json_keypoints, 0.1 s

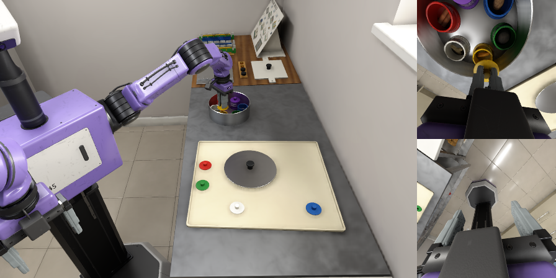R 401 -136 370, 0 0 -100, 0 -100 0, 94. L 88 732 105, 0 0 -100, 98 -22 0, 14. Base. Camera 840 -132 857, -54 54 -64, 74 67 -6
{"right": {"points": [400.6, -136.4, 489.5, 400.6, -79.4, 369.6, 400.6, -193.4, 369.5]}, "left": {"points": [87.1, 732.7, 224.7, 104.1, 728.5, 104.8, 71.0, 736.0, 104.7]}, "base": [0.0, 0.0, 0.000]}

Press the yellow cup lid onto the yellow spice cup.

{"right": {"points": [401.1, -137.0, 489.5, 401.2, -80.0, 369.5, 401.1, -194.0, 369.4]}, "left": {"points": [79.2, 738.6, 225.7, 89.3, 736.8, 105.8, 69.7, 741.0, 105.7]}, "base": [0.0, -0.1, 0.000]}
